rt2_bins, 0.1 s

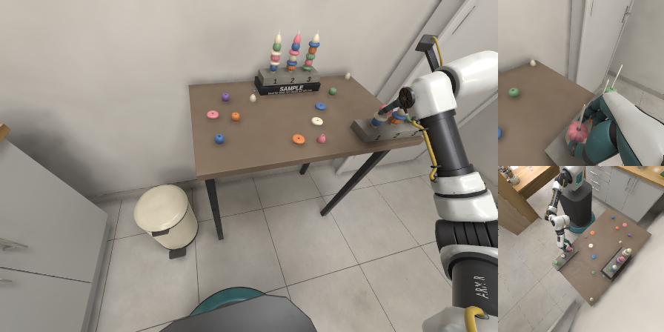R 570 -577 104, 45 15 -88, 31 -95 0, 19, tips 15 24 124, 15 70 125, 6 45 63, -10 42 56, -22 42 51. Base. Head -14 37. Camera 206 -27 409, 59 -19 -79, -24 -97 6

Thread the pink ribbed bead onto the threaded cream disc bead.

0 128 128 127 128 128 128 246 128 128 128 128 128 128 128 128 128 128 128 128 128 128 128 128 128 128 128 128
